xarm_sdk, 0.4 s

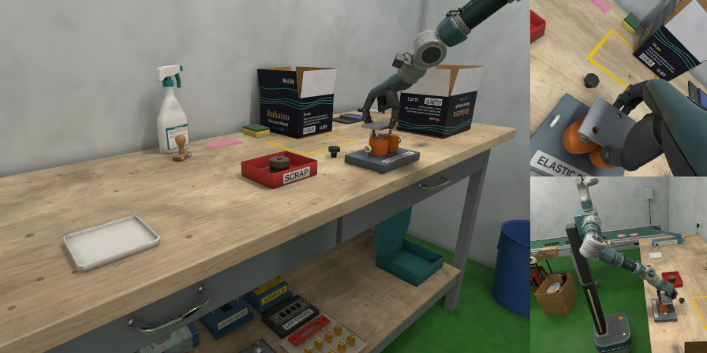R 415 -513 113, 0 1 -100, 98 -19 -1, 54, tips 15 12 124, 24 81 125, 6 81 125, -10 43 56, -22 42 51. Base. Camera 47 443 317, 60 -72 -35, -77 -63 -2
arm.set_servo_cartesian([414.6, -513.2, 112.8, -179.6, -0.8, 79.3])
arm.set_gripper_position(475)
arm.move_thumb(14.7, 12.2, 124.0)
arm.move_index(24.0, 81.0, 125.3)
arm.move_middle(5.9, 80.8, 125.4)
arm.move_ring(-10.3, 42.7, 56.2)
arm.move_little(-22.1, 42.2, 51.1)
base.move(0.0, 0.0, 0.0)

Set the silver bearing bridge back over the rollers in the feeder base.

arm.set_servo_cartesian([414.5, -513.0, 103.8, -179.6, -0.8, 79.3])
arm.set_gripper_position(345)
arm.move_thumb(16.2, 33.7, 121.3)
arm.move_index(23.5, 71.2, 124.3)
arm.move_middle(6.3, 68.7, 123.2)
arm.move_ring(-10.6, 42.2, 55.7)
arm.move_little(-21.4, 41.3, 50.7)
